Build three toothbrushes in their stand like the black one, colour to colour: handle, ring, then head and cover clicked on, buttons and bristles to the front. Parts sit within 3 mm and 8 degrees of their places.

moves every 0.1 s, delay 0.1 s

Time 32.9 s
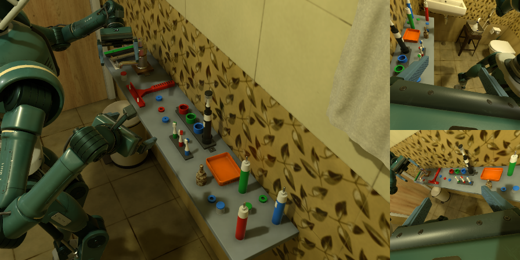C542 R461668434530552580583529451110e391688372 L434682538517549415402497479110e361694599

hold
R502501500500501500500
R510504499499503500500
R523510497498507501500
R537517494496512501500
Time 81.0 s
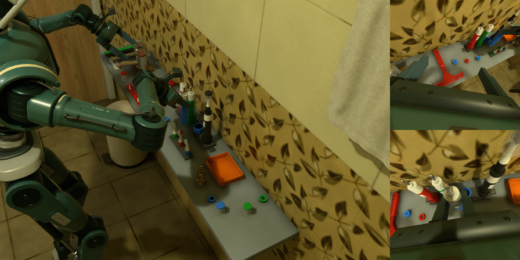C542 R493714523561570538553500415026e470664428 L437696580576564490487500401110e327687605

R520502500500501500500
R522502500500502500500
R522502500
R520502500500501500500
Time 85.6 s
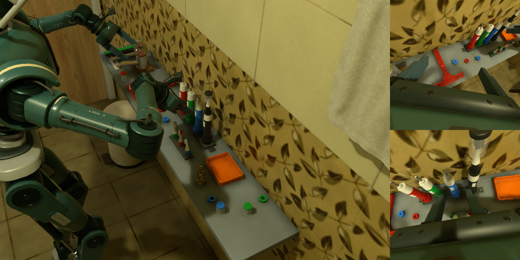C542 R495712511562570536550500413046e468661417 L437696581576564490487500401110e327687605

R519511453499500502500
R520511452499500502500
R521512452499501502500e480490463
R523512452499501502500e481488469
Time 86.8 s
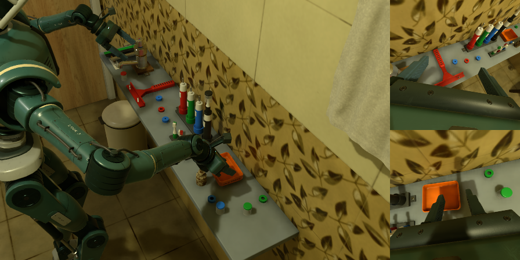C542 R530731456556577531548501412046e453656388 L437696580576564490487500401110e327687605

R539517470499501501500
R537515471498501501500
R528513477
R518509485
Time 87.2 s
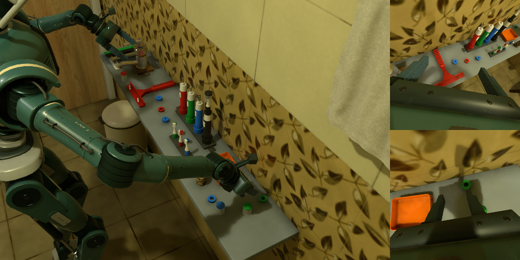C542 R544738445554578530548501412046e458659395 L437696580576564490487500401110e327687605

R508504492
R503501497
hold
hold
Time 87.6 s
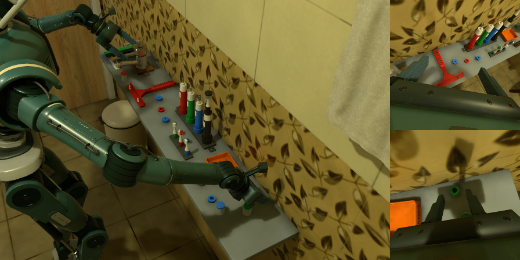C542 R551741439554579530548500412046e459662398 L437696580576564490487500401110e327687605

R503505503
R507510505
R509513507
R510514506
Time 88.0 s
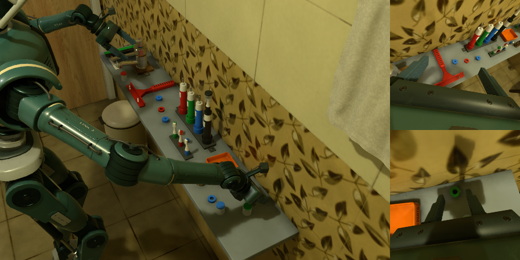C542 R552742440554579530548500412046e461664400 L437696580576564490487500401110e327687605

R509513505
R508510503
R504506502
hold
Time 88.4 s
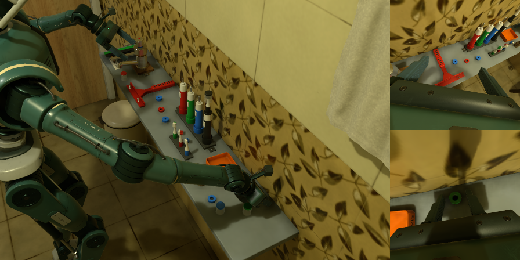C542 R556748443554579530548501412046e463670408 L437696580576564490487500401110e327687605

R500500500
R500500500499501500460
R501500500500501500460
R500500500500500500460
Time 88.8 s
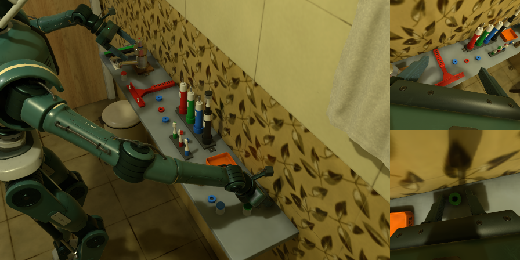C542 R557749443554579529548500412044e463670408 L437696580576564490487500401110e327687605

R500500499500500500465
hold
R500500500
hold
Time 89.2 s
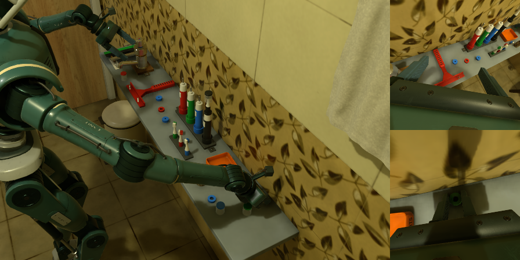C542 R557749443554579529548500412025e463670408 L437696580576564490487500401110e327687605

hold
hold
R500491500
R498481502500499500500
R490475511500498500500
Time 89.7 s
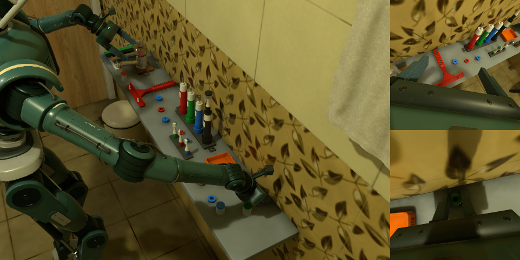C542 R557746443554579529548500412025e463669407 L437696580576564490487500401110e327687605

R480475521500496500500
R471475528500495501500
R466475532501494501500
R465475533501493501500
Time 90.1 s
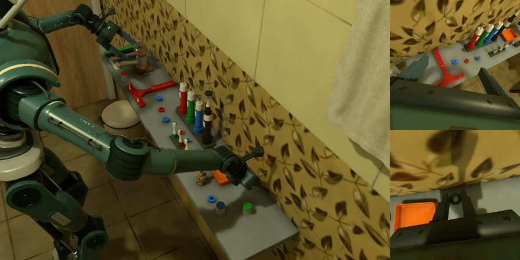C542 R547735452552579532553500415025e461659400 L437696580576564490487500401110e327687605

R465476534500493501500e495485489
R465476534500494500500
R465476534500494500500
R466475534501494501500
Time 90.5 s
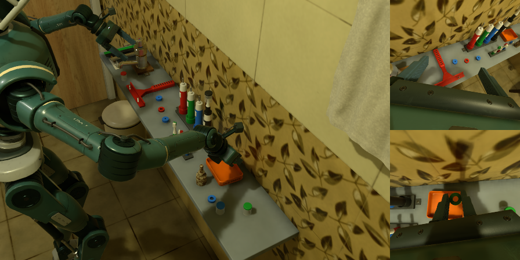C542 R532725466550579537560499420025e459653394 L437696580576564490487500401110e327688605

R466475534501494501500
R466476533500493501500
R466475533500493500500e503492504
R465476534500493500500e505491507
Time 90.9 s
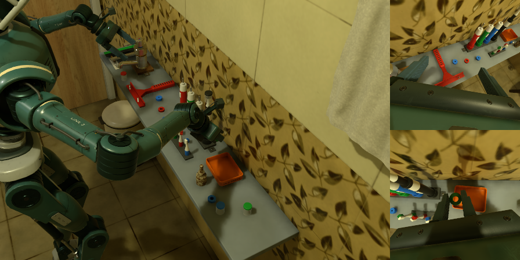C542 R518714480545579542568500426025e458651393 L437696580576564490487500401110e327688605

R465475534500494500500e507493510
R466476533500494501500e507493511
R467476533500494501500e509492514
R467476534500493500500e510491517
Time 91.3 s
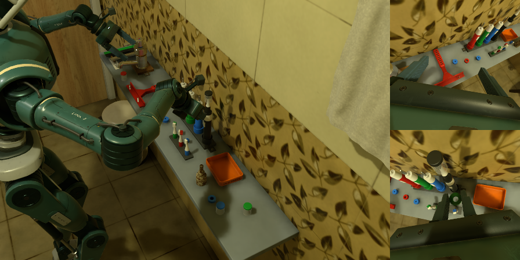C542 R503703495541579546574500433025e460647397 L437696580576564490487500401110e327687605

R468478536500493500500e512491522
R476483541500493500500e515492532
R487489547500494500500e517494541
R501499549500494500500e516499545
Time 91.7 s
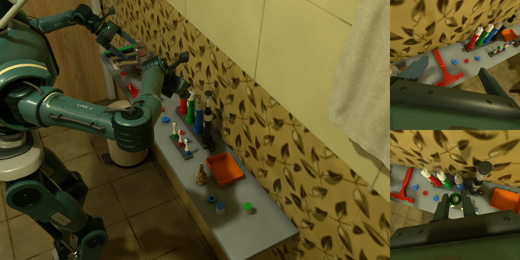C542 R491694512537579549580500441025e466643407 L437696580576564490487500401110e327687605

R513507548501495501500e513502544 Le501501500
R520512544501496500500
R522514538500497499500
R518510529500498499500
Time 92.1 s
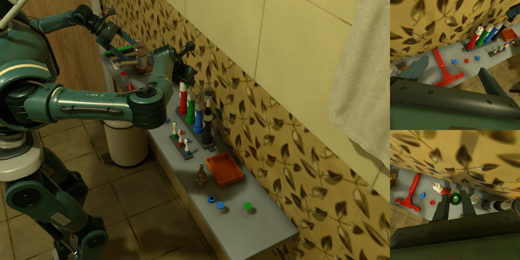C542 R496697532533579552584500446025e472644427 L437696580576564490487500401110e327687605

R513508519501498500500
R508504508
R503501502
hold
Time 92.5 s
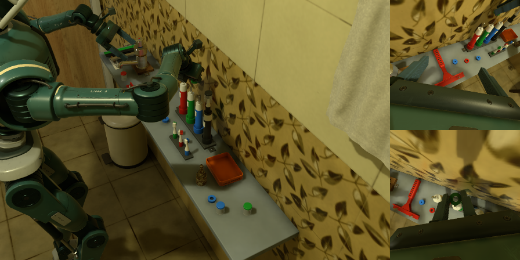C542 R501700539532579553586500448025e473646436 L437696580576564490487500401110e327687605

hold
R495503497
R491506494
R492508494
R495508497
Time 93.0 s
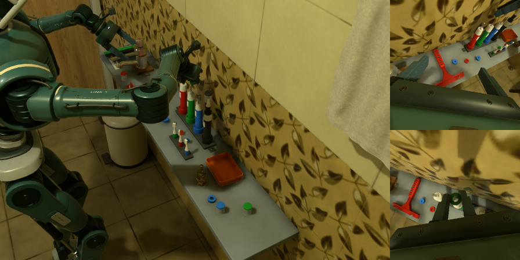C542 R499701538532579553586500448025e473647435 L437696581576564490487500401110e327687605

R498508499
R500508500
R500510500
R499512500
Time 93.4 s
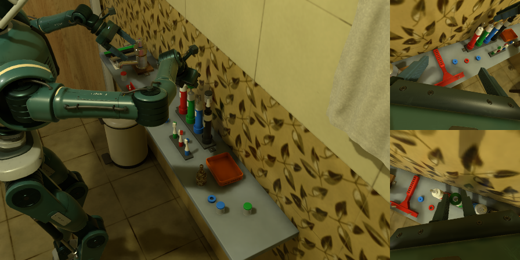C542 R498704537532579553586500448025e473648434 L437696580576564490487500401110e327687605

R500512500
R500511500
R500510500e500502502
R500508500e500501502
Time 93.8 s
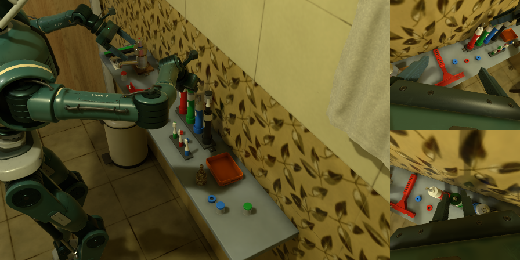C542 R498710537532579553586500448025e473651434 L437696580576564490487500401110e327687605

R500504500e500501501
Re500501500
hold
hold
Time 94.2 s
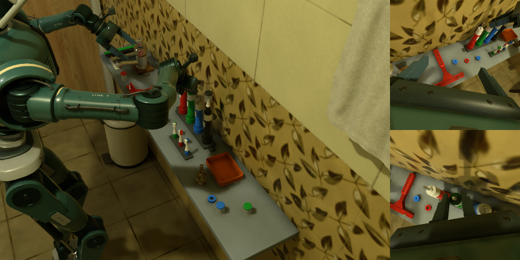C542 R498712537532579553586500448025e473651435 L437696580576564490487500401110e327687605

R500500500500500500514 L503506497500503501460
R500499499 L508513494500507501460
R498494496 L513520491500512500460
R495487491 L516526489500516500460
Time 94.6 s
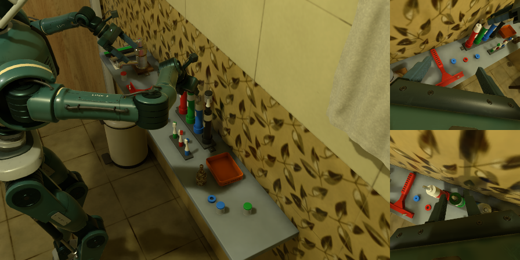C542 R497712537532579553586500448039e473651434 L439699579575565485480500402094e328688605

R491481483 L517530487500518500460
R488479475502499499500 L517531486500518500467
R485482466504498498500 L517531486500518500500
R484486460506497497500 L518531486500518499500
